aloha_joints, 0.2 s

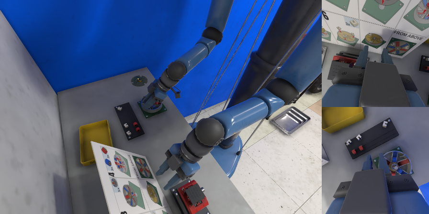R joints -27 -2 95 -27 -67 49, 512 -96 94, 58 -17 -80, -29 -96 0, 22. L joints 5 3 94 0 -59 0, 591 261 126, 61 6 -79, 9 -100 -1, 40. Torso joints 845. Base. Camera 681 405 681, -29 -58 -76, -90 43 1
[0.087, 0.052, 1.643, -0.005, -1.032, -0.002, 0.42, -0.478, -0.041, 1.656, -0.470, -1.161, 0.859, 0.23, 0.845, 0.000, 0.000, 0.000]

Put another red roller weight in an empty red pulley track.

[0.086, 0.051, 1.646, -0.005, -1.032, -0.002, 0.42, -0.430, 0.054, 1.532, -0.377, -1.035, 0.650, 0.23, 0.845, 0.000, 0.000, 0.000]
